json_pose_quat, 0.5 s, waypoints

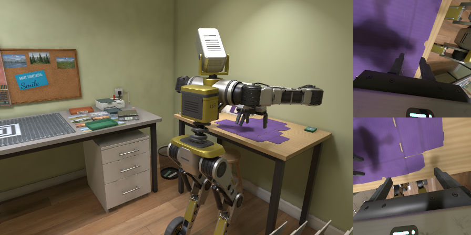R 322 -129 108, 17 -3 -98, -13 -99 1, 110. L 400 29 56, -45 6 -89, -88 11 45, 41. Base. Camera -928 -712 531, 67 68 -29, 71 -70 1
{"right": {"position": [0.322, -0.129, 0.108], "rotation": [0.009, 0.994, -0.064, 0.087], "gripper": 0.110}, "left": {"position": [0.400, 0.029, 0.056], "rotation": [0.154, 0.642, -0.730, -0.174], "gripper": 0.041}, "base": [0.000, 0.000, 0.000]}

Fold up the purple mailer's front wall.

{"right": {"position": [0.322, -0.128, 0.107]}, "left": {"position": [0.387, 0.030, 0.041], "rotation": [0.076, 0.656, -0.747, -0.084], "gripper": 0.107}}
